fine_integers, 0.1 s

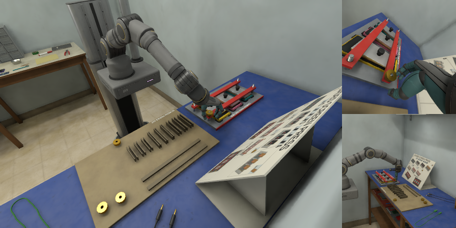R 612 143 838, -1 0 -100, 37 93 0, 34, tips 13 16 105, 20 64 105, 6 63 105. Base. Camera 941 -258 1288, -64 41 -64, 59 80 -9
61210,14293,83781,-5956,-30770,22,3442,1282,1628,10464,1982,6377,10506,560,6285,10547,0,0,0

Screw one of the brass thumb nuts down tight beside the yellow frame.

59194,15567,83896,-6012,-30820,19,3386,1266,1610,10463,1994,6181,10525,566,6254,10526,0,0,0
